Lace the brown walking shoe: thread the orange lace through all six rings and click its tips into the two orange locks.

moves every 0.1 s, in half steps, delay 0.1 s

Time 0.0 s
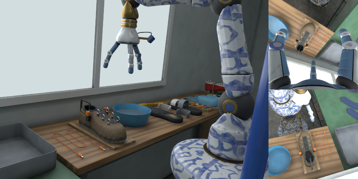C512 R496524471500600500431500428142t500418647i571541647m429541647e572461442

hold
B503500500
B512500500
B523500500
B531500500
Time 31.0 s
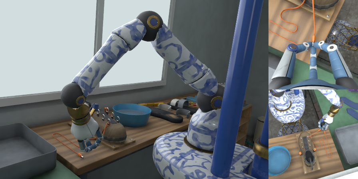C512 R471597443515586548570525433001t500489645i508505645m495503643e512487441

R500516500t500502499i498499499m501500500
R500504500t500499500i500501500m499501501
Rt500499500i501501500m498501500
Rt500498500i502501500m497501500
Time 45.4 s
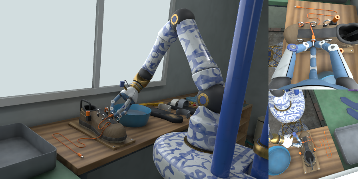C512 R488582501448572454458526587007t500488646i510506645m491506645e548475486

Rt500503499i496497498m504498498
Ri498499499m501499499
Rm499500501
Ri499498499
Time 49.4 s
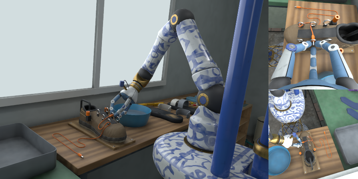C512 R488582501449572453458527587013t500484646i512508646m488507647e548475486

Rt500502501
Rt500503500
Ri502500501
hold
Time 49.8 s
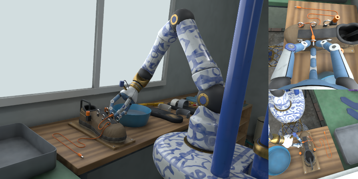C512 R488582501449572453458527587016t500483647i514509646m486508647e548475486

hold
R502500502500498502500i500499500
Rt500503500i497498500m502498500
R500500500t500503499i496497498m503498498
R498500498t500506497i491495495m508495496
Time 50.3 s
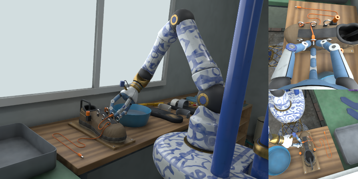C512 R488582501449572452457527586015t500485647i514508647m487508647e548475487

Rt500507496i490494494m510494495
R500500498i492495496
Rt500502500i499498500m501499500
Ri500499500m498501501
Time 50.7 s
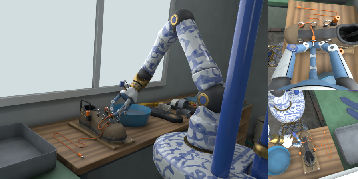C512 R488582500449572452457527586002t500489644i508506644m495503643e548475486

hold
Ri498498500m500501501
Ri498497499
R507498508
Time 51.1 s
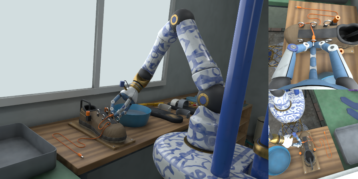C512 R488582501449572452457527586004t500489645i509506645m493504644e548475486

R519498521
R536496530500504498500i498497499
R550492533500510496500
R562490528501516492500t500502499
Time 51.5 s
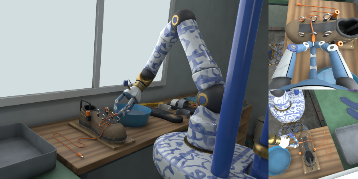C512 R493581505449572453459527587004t500489646i508506645m493504645e550475487

R568492523501518490500
R569494517501520488500
R563496512501518490500t500503499i497497498m501499499
R559498506501516492500
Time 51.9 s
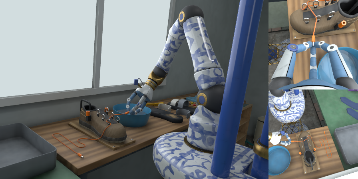C512 R507580510448576462474529592003t500489646i508506645m493504645e556471484

R561498506501516492500t500502499
R560498504501516492500
R560498504501518492500
R558498504501518492500
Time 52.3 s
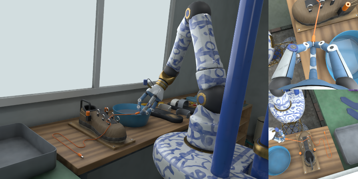C512 R520580511447579469487529595003t500489646i508505645m494503644e561468480

R559498506499518492500
R554502504499516492500
R546510501502514494500
R524530498503510492500
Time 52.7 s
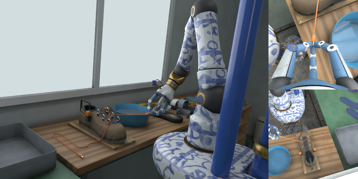C512 R532580512448582476501529596003t500489646i508505645m494503644e566466477

R494556494503506490500
R475574492503502490500
R473580490503500492500t500504499i496496498m502499499
R481568493t500505498i495495497m503499498e469532546
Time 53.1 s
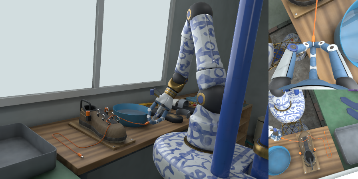C512 R531593511452585480507526596003t500489646i508505645m494503644e563468481

R492548497502500498500t500506498m504498498
R498528498t500502499i497497498m502499499
Rt500499500i500500499m499500501
Rt500498500i501501500m498501501
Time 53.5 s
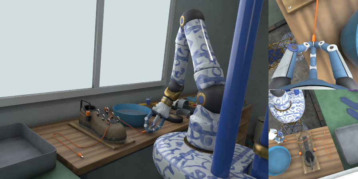C512 R529602510453586480507526596002t500489646i508505645m494503644e559474489

Rt500498500i502501500m498502501
Rt500498500i502501500m497502500
Rt500497500i503501500m497502500
Rt500496500i504502501m495503501
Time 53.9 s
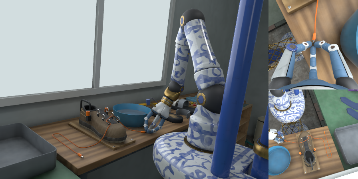C512 R529602510453586481507525596007t500486646i510507645m492504644e559474489

Ri504502501m494504502
Rt500498500i504502501m495503502
Rt500499500m496502501
hold
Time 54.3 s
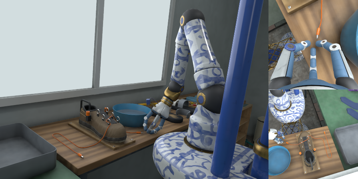C512 R529602510453586481507525596017t500483646i514509646m486508646e559474489

Rm498501500
Rm498501501
Rm498502501
hold
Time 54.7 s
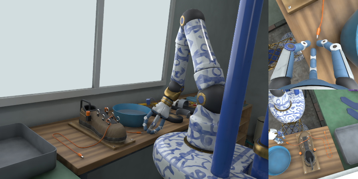C512 R529602510453586481507525596019t500482646i515509646m485508646e559474489

hold
hold
Rm498502501
hold
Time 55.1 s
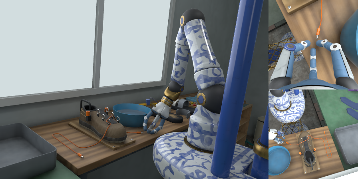C512 R529602510453586481507525596019t500482646i515509646m485508646e559474489

R500498500498504498500m497502501
R500492500494516494500m497502502
R500490500491524491500
R498490500491526491500m500500501
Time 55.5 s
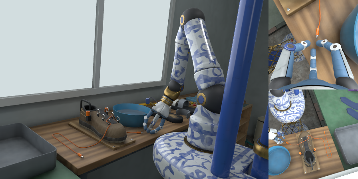C512 R529601510454587482515528595021t500482646i515509646m483510647e559473488

R492494499489528491500m501499499
R484496499487534489500m502499499
R478498498485546485500
R470498496481564479500
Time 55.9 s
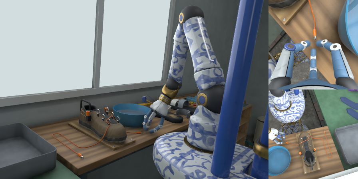C512 R527600510457589484539534586020t500482646i515509646m484510647e556472485

R464500494478576477500
R460500497478582477500
R464498496483576481500
R472498498487562485500
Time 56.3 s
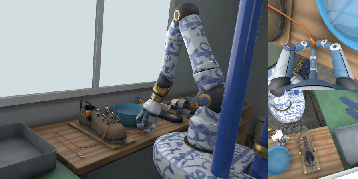C512 R519600510465593491582535546020t500482646i515509646m484509647e550470479

R480502497491546491500
R488508499494528494500
R494512498498514496500
R498514500500506498500
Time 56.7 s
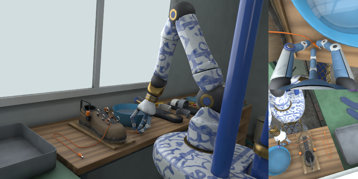C512 R515601509469595494593531517020t500482646i515509646m484509647e545470475

R500514500
hold
Rt500503500i497498500m504498500
Rt500504501i497499501
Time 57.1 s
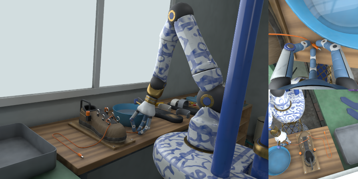C512 R515603509470595495594531516019t500482646i515508646m485508646e544471476

Ri497499501
Rt500505500i497499501m504499501
Rt500506500i496499501m504499501
Rt500506500i496499501
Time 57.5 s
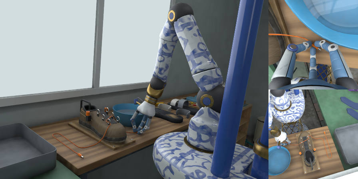C512 R515603509470595495594531516009t500488647i511506646m489505646e544471476

Rt500505500i496498500m505498500
Rt500502499i498500499m502500499
Rt500505497i494497497m507497497
Rt500507496i491496495m509496495
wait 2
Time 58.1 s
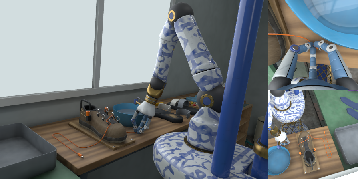C512 R515603509470595495594531516002t500492646i509504646m492504647e544471476

R498498500
R498490500
R498482500
R500476500
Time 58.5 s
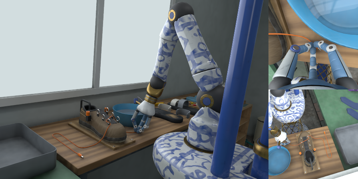C512 R515602509470595495594531516000t500494646i508504646m492504646e544471475

R500474500
R500476500
R500486500
R500494500
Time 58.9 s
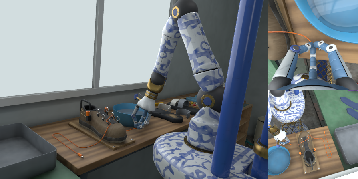C512 R515597509469595495594531516000t500494646i508504646m492504646e546468471

R500500500498500500500
R500500500
hold
R500496500
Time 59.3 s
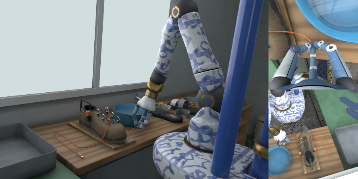C512 R515597509469595494594531516000t500494646i508504646m492504646e547468471

R498478500502496500500
R494460500506488498500
R488458499515464491500
R482466497525440484500
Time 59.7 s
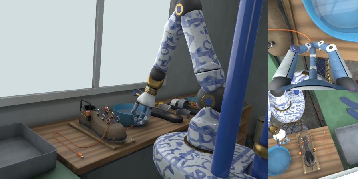C512 R514591509471596495593529523000t500494646i508504646m492504646e549466468

R478470498531424480500
R476470498530416476500
R476472496526414472500
R476472496522414470500
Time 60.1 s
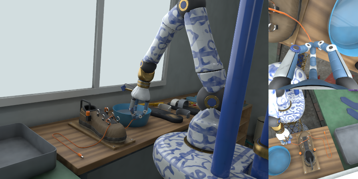C512 R510585509487599505567505574000t500494646i508504646m492504646e549464460

R478472496516414469500
R478472496514414465500
R476474496509414463500
R474474496505416462500
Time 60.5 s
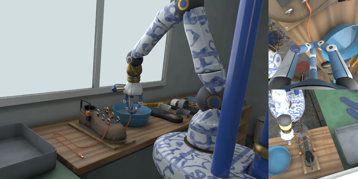C512 R506579508506599515507485599000t500494646i508504646m492504646e547464455

R474476496501418460500
R472478494499418458500
R472480494495418454500
R470482494491420453500
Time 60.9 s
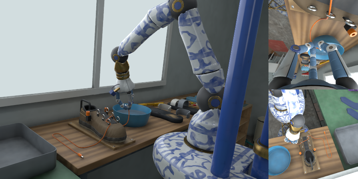C512 R501573507523594524445492583000t500494646i508504646m492504646e541467454

R468486494487422451500
R467488492482424449500
R467488492480426447500
R467490492476430446500
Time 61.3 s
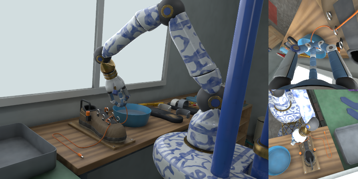C512 R494570506541585533412527538000t500494646i508504646m492504646e531472454

R467492490474432444500
R467496488472436446500
R467500486477454459500
R465506484486472473500
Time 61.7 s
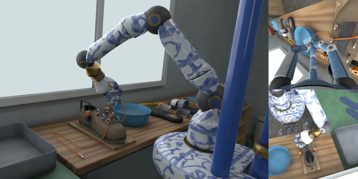C512 R487568504554574540423563488000t500494646i508504646m492504646e521480455

R462514479493488486500
R462518475e469530486
R466520474
R470518478
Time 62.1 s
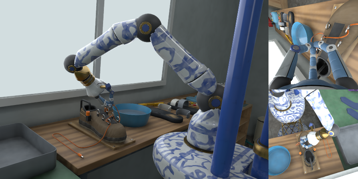C512 R479570499557571541431569479000t500494646i508504646m492504646e513487454

R481510487
hold
hold
hold
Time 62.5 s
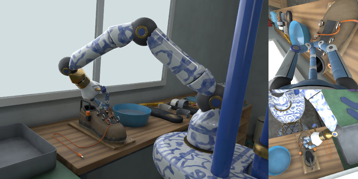C512 R476572497557571541430569479000t500494646i508504646m492504646e510490453

hold
hold
hold
R490504495502486504500
R481508491503472508500
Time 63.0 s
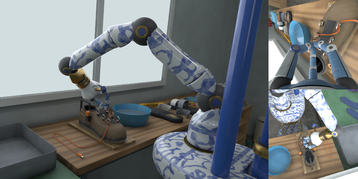C512 R476572497557571541430569479000t500494646i508504646m492504646e510490453

R481508487497466512500
R485506491491466517500
R490504495489470519500
R494502496489476517500
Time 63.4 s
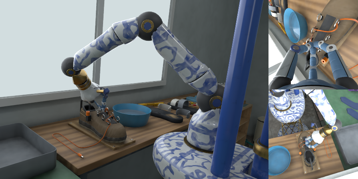C512 R472574496541576551431562462000t500494646i508504646m492504646e515485450

R498502500487482513500
R500502502487486513500
R500502502485486515500
R502502502481486517500
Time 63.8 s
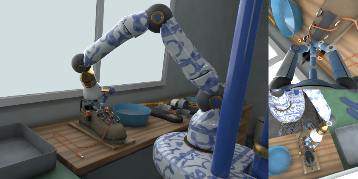C512 R471575495524583549432551447000t500494646i509504646m492504646e522478451

R502504502477492522500
R502504504475498522500
R502502502485500513500
R500500500494500504500t500503499i494498498m506498498
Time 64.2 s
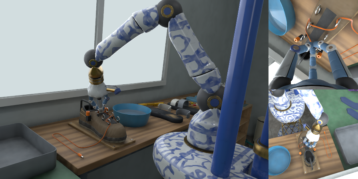C512 R471576496509592537429532437000t500493646i508503646m492503646e530472456

Rt500500499i498500500m502500500
R500500500t500496500i503503500m498503500
Rt500492500i506505500m494505500
Ri507507500m493506499
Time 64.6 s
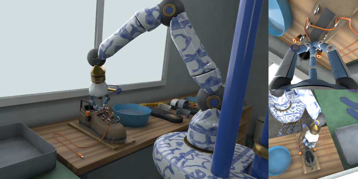C512 R471576496507593535429529436002t500491646i509503646m491503647e531472456

Ri507507501m494506500
Rt500498500i505506501m496506500
Rt500499500i503505501
Ri501504500
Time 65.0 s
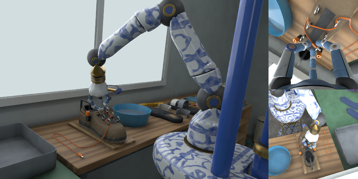C512 R471576496507593535429529436019t500485646i517508646m484508646e531472456

Ri499503500
Ri498501500m501501500
Rm502500500
Ri497499499
Ri498499499m500501500
R502500506502500498500t500504498i494496497m504497498
R507500510t500507497i490494495m509495496
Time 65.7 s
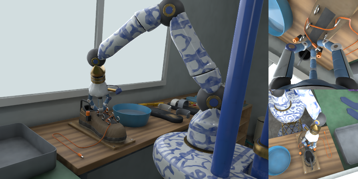C512 R471576496507593535429529436022t500484646i518511647m483510647e531472456

R509500511502500498500t500508497i488493495m510494495
R509500509504500498500i492495496m508495496
R509502509504500498500t500503499i495497498
R509504507502500498500t500493503i506503504m495503504
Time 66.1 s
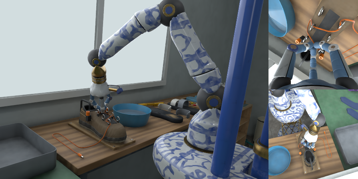C512 R473576498508593537429532437002t500492643i507505642m492505642e531472456

R504502506502500498500
Rm495503504
R500500500
Rt500502501i499499501m501499501
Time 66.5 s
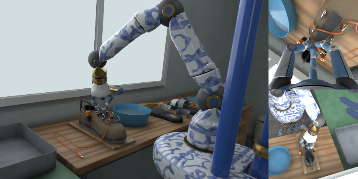C512 R473577499510592538430534437013t500485646i512507646m488507646e531472456

Rt500504500i497498500m504498500
Rt500502500i498499500m502499500
Rt500504498i495497498m505497498
Rt500507497i492495496m508495496
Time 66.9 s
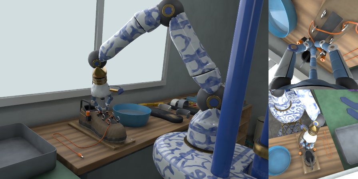C512 R474577499510592538430534437008t500488646i511506646m490506647e531472456

R498500498t500501500i499500500m501499500
Rt500500501i499500500m501500500
R498500496t500503499i496498498m504498498
R498500496t500499501i501501501m498501501
